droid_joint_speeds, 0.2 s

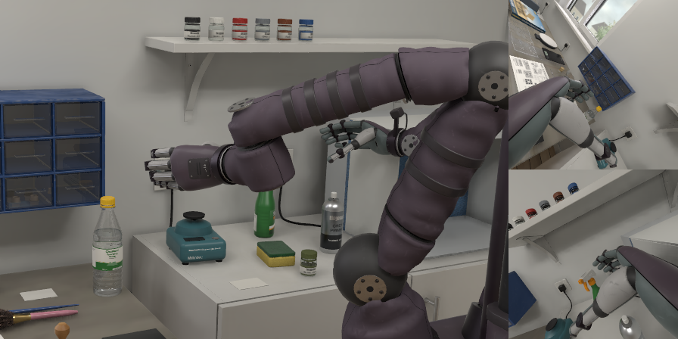R joints -20 9 -13 131 -18 -37 59, 634 -106 267, 51 79 -35, 86 -43 28, 114, tips 15 -24 137, 21 109 141, 4 109 141, -13 110 136, -28 111 118. L joints 53 -46 5 143 92 33 -23, 396 347 322, 89 -41 -17, -40 -91 11, 114, tips 15 24 137, 21 -109 141, 4 -109 141, -13 -110 136, -28 -111 118. Torso joints 423. Camera -904 947 626, 85 -47 -22, -48 -88 4

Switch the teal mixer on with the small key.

[0.00, -0.01, 0.00, 0.00, 0.01, 0.01, 0.00, 0.00, 0.000, 0.000, 0.000, 0.000, 0.000, 0.000, 0.000, 0.000, 0.000, 0.000, 0.000, 0.000, 0.000, 0.000, 0.000, 0.00, 0.00, -0.01, 0.01, 0.00, 0.00, -0.01, 0.00, 0.020, -0.012, 0.005, 0.000, -0.010, -0.002, 0.000, 0.000, 0.000, 0.000, 0.000, 0.000, 0.000, 0.000, 0.000, 0.000]
